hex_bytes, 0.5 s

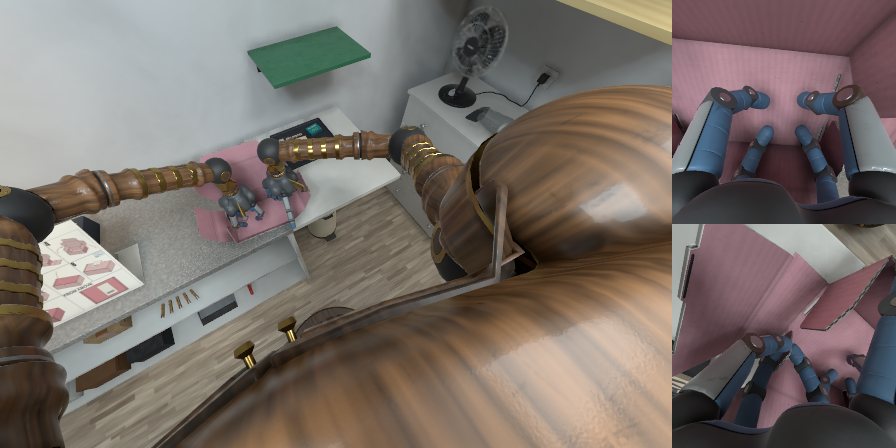R -216 795 557, -4 99 9, -95 -1 -30, 0, tips 0 2 173, 150 0 153, -2 20 177, -14 1 180. L -372 827 479, 0 100 0, -24 0 -97, 55, tips 0 38 179, 38 -2 179, -1 -37 179, -37 0 179. Base. Camera 847, 0 88 47, 100 0 0

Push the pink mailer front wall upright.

8157FA8197FF8957FCFFF800800800800800800800800800800800800800800800800800800ACF8008008008018208018008008007F680280C800800800
